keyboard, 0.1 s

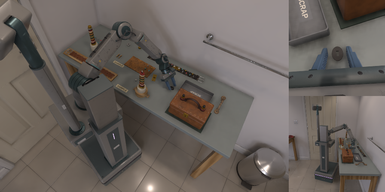R 242 1096 843, 42 78 -47, -74 0 -67, 43. Base. Camera 1118, 3 82 57, 100 -3 0

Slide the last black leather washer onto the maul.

-
